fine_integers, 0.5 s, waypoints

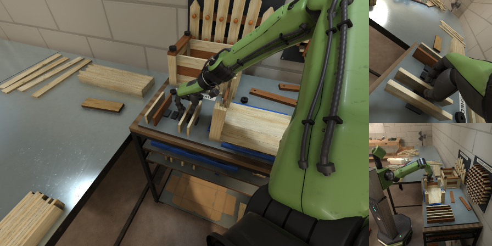R 517 -339 906, 2 0 -100, 83 56 2, 14, tips 15 32 124, 24 61 125, 6 61 125, -10 40 66. Base. Head -35 47. Camera 115 -46 1363, 56 -39 -73, -58 -82 0
51705,-33915,90586,14578,27574,153,1393,1462,3217,12417,2412,6106,12535,604,6116,12515,-973,4039,6596,0,0,0,-6135,8189

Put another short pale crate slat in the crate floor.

51695,-33885,89645,14531,27471,-381,1373,1485,3133,12415,2430,6149,12492,602,6085,12559,-976,3987,6605,-4,0,9,-6127,8191
